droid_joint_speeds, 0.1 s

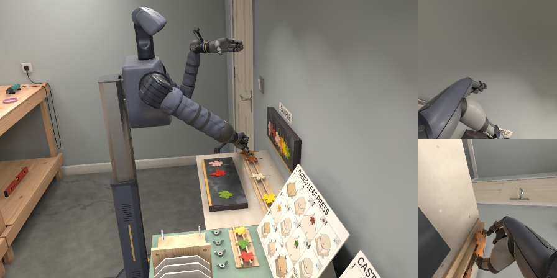R joints 52 -4 -101 64 -4 -32 18, 538 194 34, 72 -2 -69, 4 100 2, 35, tips 15 12 124, 15 81 125, 6 44 74, -10 40 66, -21 39 59. L joints 30 33 23 131 77 -73 63, 463 224 578, 28 -94 -21, -93 -20 -32, 96, tips 15 12 123, 21 -106 124, 4 -106 125, -13 -107 122, -28 -104 102. Torso joints 855. Camera 45 -1626 857, 14 92 -37, 98 -17 -5

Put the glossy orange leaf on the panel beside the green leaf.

[-0.18, 0.01, 0.13, 0.06, -0.22, -0.08, -0.01, 0.63, 0.000, 0.000, 0.000, 0.000, 0.000, 0.000, 0.000, 0.000, 0.000, 0.000, 0.000, 0.000, 0.000, 0.000, 0.000, -0.02, -0.01, 0.01, 0.00, 0.00, 0.00, -0.02, 0.00, 0.000, 0.000, 0.000, 0.000, 0.000, 0.000, 0.000, 0.000, 0.000, 0.000, 0.000, 0.000, 0.000, 0.000, 0.000, 0.005]
